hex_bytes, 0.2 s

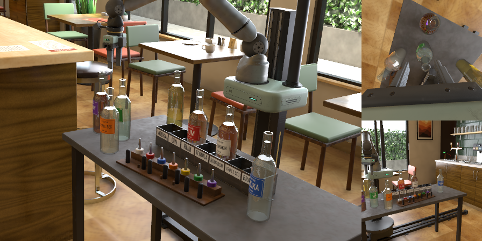R -244 428 1920, 0 100 0, 39 0 92, 54. Base. Camera 749, 2 32 95, 100 -6 0

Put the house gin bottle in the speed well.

7D580C853800800855825800800800
